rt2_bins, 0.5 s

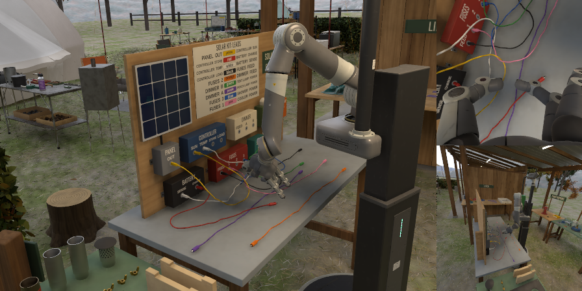R 312 328 130, 59 -30 -75, -76 -51 -39, 21, tips 0 -23 158, 30 123 158, 0 21 160, -30 125 157. Base. Camera -923 1364 851, 78 -53 -33, -57 -82 -4

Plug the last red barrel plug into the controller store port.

0 117 122 110 128 148 59 221 128 128 128 128 128 128 128 128 128 128 128 128 128 128 128
